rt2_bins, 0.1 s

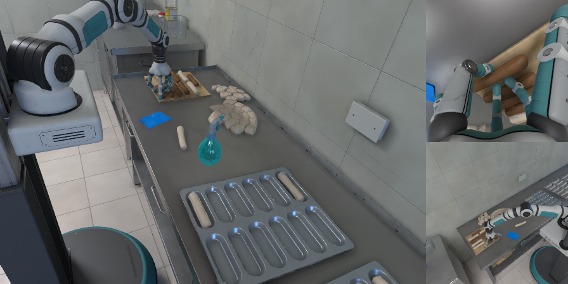R 510 538 789, 0 0 -100, 100 1 0, 32, tips 0 -24 147, 111 -36 131, 14 19 146, -14 19 146, -113 -36 129. Base. Camera 121 -796 1467, 39 72 -58, 90 -42 8

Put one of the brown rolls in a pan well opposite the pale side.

0 128 128 128 128 128 128 208 128 130 128 128 128 128 126 126 128 129 126 128 128 128 128 128 128 128
